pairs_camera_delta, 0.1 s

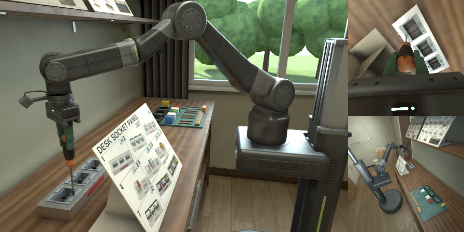R -314 81 760, 0 95 32, -74 -21 64, 31. Base. Camera 541, 0 -95 -32

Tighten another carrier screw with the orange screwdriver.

position x=+1 y=+1 z=+1 rotation rx=-0.2 ry=+1.4 rz=+0.6 grip=-9 | base forward=+0 left=+0 turn_left=+0.0
